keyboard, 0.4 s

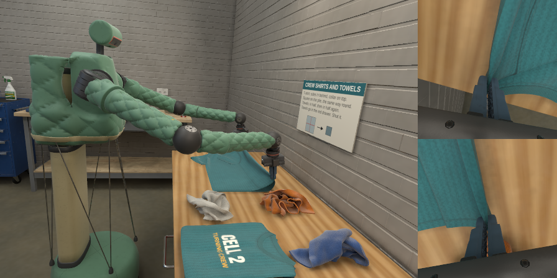R 379 504 1260, 14 99 2, 98 -14 14, 4. L 289 504 1889, 14 99 2, -98 14 -14, 4. Base. Camera 1387, 2 24 97, 100 -7 0

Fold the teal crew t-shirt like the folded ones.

R> r1 z2 L> z2
